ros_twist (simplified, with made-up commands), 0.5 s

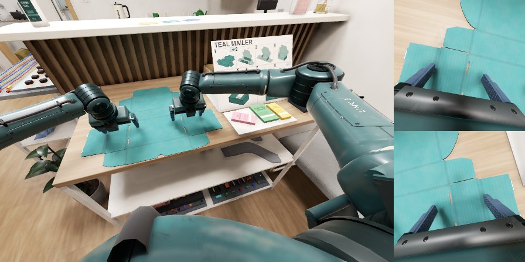R 592 -138 852, 45 -1 -89, -3 -100 0, 110. L 601 128 850, 46 -1 -89, -3 -100 0, 110. Base. Head -18 44. Camera 108 -25 1238, 68 -22 -70, -31 -95 0

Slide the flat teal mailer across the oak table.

right_twist: {linear: {x: 0.003, y: -0.002, z: -0.033}, angular: {x: 0.00, y: 0.01, z: 0.00}}
right_gripper: {position: 0.110}
left_twist: {linear: {x: 0.005, y: 0.004, z: -0.034}, angular: {x: 0.00, y: 0.01, z: 0.00}}
left_gripper: {position: 0.110}
cmd_vel: {linear: {x: 0.000, y: 0.000}, angular: {z: 0.000}}
head: {pan: 0.00, tilt: 0.00}
